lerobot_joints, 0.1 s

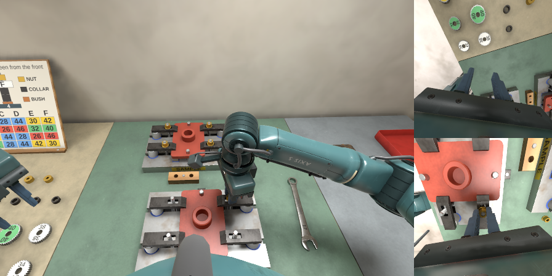R joints 57 28 -69 113 -116 103 155, 377 -78 954, 0 0 -100, 98 19 0, 16. L joints 78 88 -80 129 -91 89 -80, 319 356 1032, 0 0 -100, 86 -52 1, 41. Torso joints 474. Base. Camera 111 -4 1407, 72 -4 -69, -5 -100 0
{"right_j1.pos": 56.6, "right_j2.pos": 28.3, "right_j3.pos": -69.3, "right_j4.pos": 112.9, "right_j5.pos": -116.1, "right_j6.pos": 103.4, "right_j7.pos": 155.3, "right_grip.pos": 15, "left_j1.pos": 78.1, "left_j2.pos": 88.3, "left_j3.pos": -79.9, "left_j4.pos": 129.5, "left_j5.pos": -91.4, "left_j6.pos": 88.6, "left_j7.pos": -79.9, "left_grip.pos": 37, "t1.pos": 474.2, "forward.pos": 0.0, "left.pos": 0.0, "turn_left.pos": 0.0}

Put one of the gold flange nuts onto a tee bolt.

{"right_j1.pos": 56.7, "right_j2.pos": 28.0, "right_j3.pos": -69.7, "right_j4.pos": 112.6, "right_j5.pos": -116.3, "right_j6.pos": 103.7, "right_j7.pos": 155.0, "right_grip.pos": 28, "left_j1.pos": 78.1, "left_j2.pos": 88.3, "left_j3.pos": -79.9, "left_j4.pos": 129.5, "left_j5.pos": -91.4, "left_j6.pos": 88.6, "left_j7.pos": -79.9, "left_grip.pos": 37, "t1.pos": 474.2, "forward.pos": -0.1, "left.pos": -0.1, "turn_left.pos": 0.0}
